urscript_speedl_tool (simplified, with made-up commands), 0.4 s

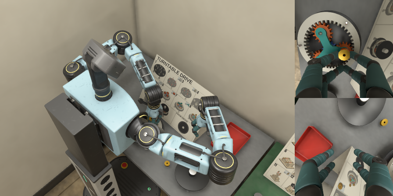R 224 1159 691, 0 100 0, -100 0 -2, 46, tips 19 -31 131, 19 31 131, -19 31 131, -19 -31 131. L -10 1202 788, 0 100 0, 56 0 83, 20, tips 19 19 130, 19 -17 131, -19 -6 126, -19 5 126. Base. Camera 1310, -3 79 61, 100 4 0

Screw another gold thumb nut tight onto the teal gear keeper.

right: speedl(in_tool([0.000, 0.000, 0.000, 0.00, 0.00, 0.00]), a=5)
right: rq_move(150)
right: set_thumb([0.000, 0.000, 0.000])
right: set_index([0.000, 0.000, 0.000])
right: set_middle([0.000, 0.000, 0.000])
right: set_ring([0.000, 0.000, 0.000])
left: speedl(in_tool([0.016, -0.034, 0.001, -0.01, 0.00, 2.06]), a=5)
left: rq_move(244)
left: set_thumb([0.000, 0.000, 0.000])
left: set_index([0.000, 0.000, 0.000])
left: set_middle([0.000, 0.000, 0.000])
left: set_ring([0.000, 0.000, 0.000])
set_base([0.000, 0.000, 0.000])
